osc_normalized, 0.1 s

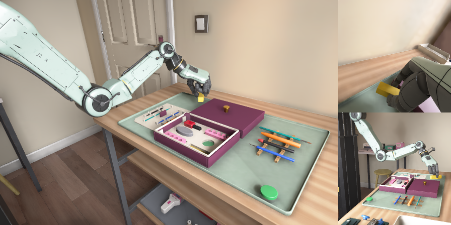R 767 91 62, 24 13 -96, 70 -71 8, 9, tips 20 36 148, 21 76 149, 8 53 78, -13 50 70. Camera 206 -623 422, 42 79 -45, 86 -50 -7

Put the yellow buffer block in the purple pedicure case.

[0.000, 0.000, 0.056, 0.000, 0.000, 0.000, 1.00, 0.000, 0.000, 0.000, 0.000, 0.000, 0.000, 0.000, 0.000, 0.000, 0.000, 0.000, 0.000]
